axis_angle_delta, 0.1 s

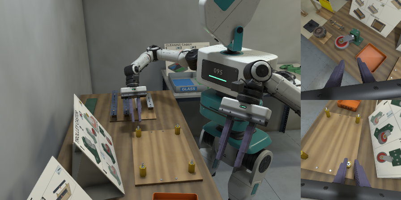R 423 -255 103, 26 55 -80, 90 -43 0, 22. L 504 364 270, 48 13 -87, 26 -97 0, 43. Base. Camera 1032 738 728, -52 -75 -41, -82 58 -2

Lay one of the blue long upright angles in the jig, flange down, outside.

right position: 0.3 -2.8 0.6; rotation: -0.06 0.03 -1.00 14.0; gripper: 5.2
left position: 0.0 0.0 0.0
base: 0.0 0.0 0.0
